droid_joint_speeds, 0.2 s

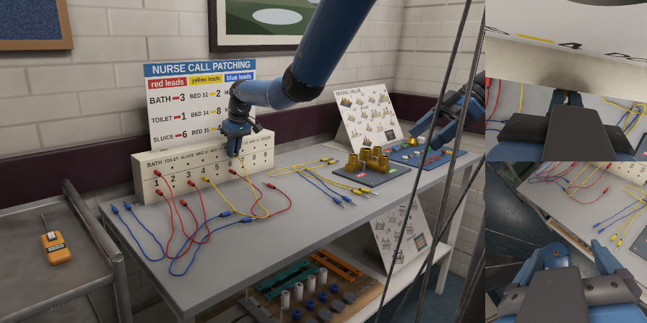R joints -24 -17 128 40 -94 -62, 285 34 1042, -6 68 -73, 100 9 0, 94. L joints 36 28 57 -3 -72 11, 533 553 893, 16 17 -97, 72 -69 0, 13. Torso joints 817. Base. Camera -561 358 1269, 93 14 -35, 15 -99 0

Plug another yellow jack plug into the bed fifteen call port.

[0.01, -0.01, 0.01, 0.00, 0.00, -0.01, 0.00, -0.01, -0.05, 0.09, 0.00, -0.03, 0.01, 0.72, 0.000, 0.002, 0.002, 0.00]
